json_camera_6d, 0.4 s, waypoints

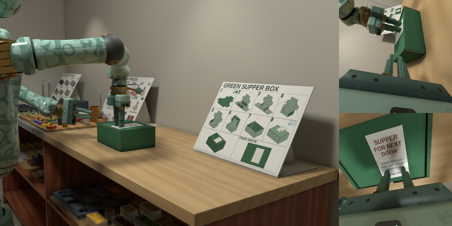R -204 43 1420, -1 99 14, 56 12 -82, 30. L -352 8 1538, 96 16 -24, -13 98 17, 12. Base. Camera 327, 0 -99 -13
{"right": {"position": [-0.204, 0.043, 1.420], "rotation": [0.831, -0.071, 0.552, 0.556, 0.117, -0.823], "gripper": 0.030}, "left": {"position": [-0.352, 0.008, 1.538], "rotation": [-0.260, 0.132, -0.957, -0.126, 0.978, 0.169], "gripper": 0.012}, "base": [0.000, 0.000, 0.000]}

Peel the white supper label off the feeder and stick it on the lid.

{"right": {"position": [-0.185, -0.006, 1.386], "rotation": [0.831, -0.069, 0.553, 0.557, 0.118, -0.822], "gripper": 0.030}, "left": {"position": [-0.351, 0.008, 1.537], "rotation": [-0.259, 0.133, -0.957, -0.124, 0.978, 0.170], "gripper": 0.012}, "base": [0.000, 0.000, 0.000]}
